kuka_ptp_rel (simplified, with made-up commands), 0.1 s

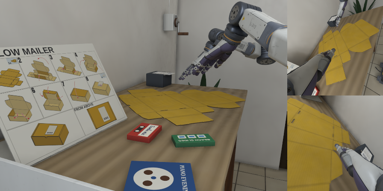R joints 58 37 -52 95 53 -85 26, 602 -177 858, -17 -6 -98, 94 30 -18, 28, tips 56 104 74, 27 141 101, 4 153 102, -17 145 97, -40 121 88. L joints 60 59 -51 127 70 -82 26, 463 197 926, -8 8 -99, -82 56 11, 29, tips 55 -104 75, 27 -144 97, 4 -153 102, -17 -145 97, -39 -121 87. Torso joints 612. Base. Camera 352 1092 1079, 40 -89 -24, -91 -41 0

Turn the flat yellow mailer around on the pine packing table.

R: PTP_REL {A1 -0.68, A2 0.05, A3 -0.13, A4 -0.18, A5 -0.44, A6 0.75, A7 -0.12}
R: GRIP(27.3)
L: PTP_REL {A1 -1.46, A2 -1.02, A3 -1.31, A4 0.07, A5 -0.45, A6 1.29, A7 -2.68}
L: GRIP(28.9)
